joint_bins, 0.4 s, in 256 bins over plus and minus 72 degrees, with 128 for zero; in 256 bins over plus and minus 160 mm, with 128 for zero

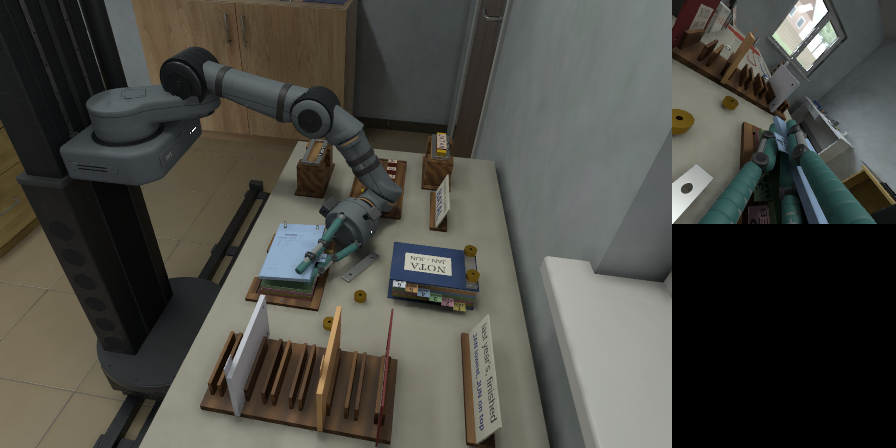R joints -30 36 92 55 -111 119 -158, 510 -234 50, -43 -90 -8, -10 -4 99, 14. Torso joints 666. Base. Camera 664 -827 655, -12 77 -62, 99 17 2

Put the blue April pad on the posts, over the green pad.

128 128 128 128 128 128 128 58 128 128 128 128
